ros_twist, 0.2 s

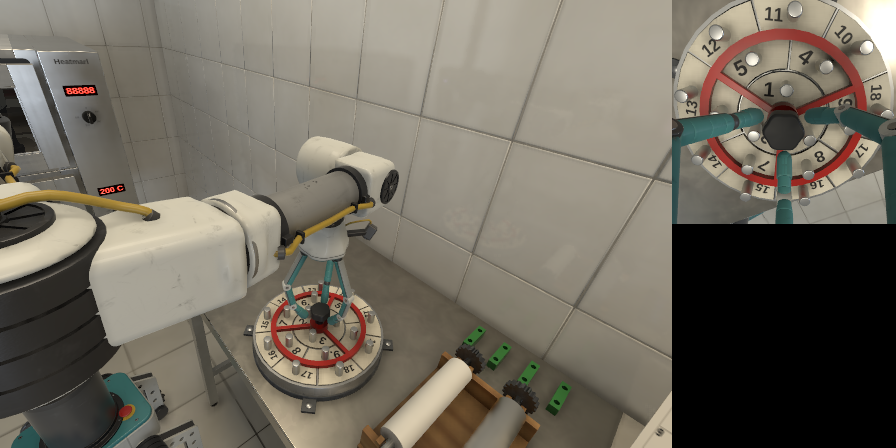R 361 -546 82, 0 0 -100, -91 -41 0, 45, tips 0 -29 200, 25 15 199, -25 15 200. Base. Camera 6 -819 543, 70 50 -51, 61 -79 7

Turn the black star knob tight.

twist: {linear: {x: 0.002, y: 0.000, z: -0.003}, angular: {x: 0.00, y: 0.00, z: 2.03}}
gripper: {position: 0.045}
thumb: {thumb_x: 0.000, thumb_y: 0.000, thumb_z: 0.000}
index: {index_x: 0.000, index_y: 0.000, index_z: 0.000}
middle: {middle_x: 0.000, middle_y: 0.000, middle_z: 0.000}
cmd_vel: {linear: {x: 0.000, y: 0.000}, angular: {z: 0.00}}
